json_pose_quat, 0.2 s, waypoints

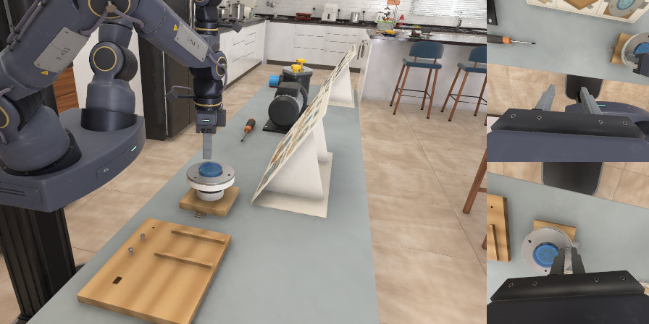R 408 20 115, 0 0 -100, -22 98 0, 13. L 339 236 262, 0 0 -100, 0 -100 0, 50. Base. Camera 649 -769 486, -16 89 -43, 98 20 5
{"right": {"position": [0.408, 0.020, 0.115], "rotation": [0.000, 0.111, -0.994, 0.001], "gripper": 0.013}, "left": {"position": [0.339, 0.236, 0.262], "rotation": [0.001, 1.000, -0.001, -0.001], "gripper": 0.050}, "base": [0.000, 0.000, 0.000]}

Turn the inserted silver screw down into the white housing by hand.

{"right": {"position": [0.408, 0.021, 0.111], "rotation": [0.000, 0.340, -0.940, 0.001]}}
